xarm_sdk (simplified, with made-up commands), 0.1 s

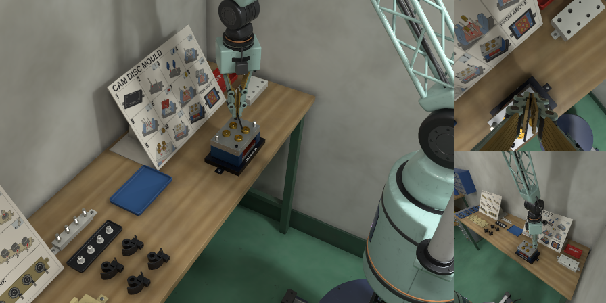R 655 -127 128, 0 0 -100, -75 -66 0, 4. Camera 54 994 1122, 36 -64 -68, -87 -50 1
arm.set_servo_cartesian([655.2, -126.6, 127.8, -180.0, -0.1, -48.6])
arm.set_gripper_position(19)

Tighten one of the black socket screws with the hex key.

arm.set_servo_cartesian([656.1, -126.1, 127.8, -180.0, -0.1, -57.1])
arm.set_gripper_position(0)
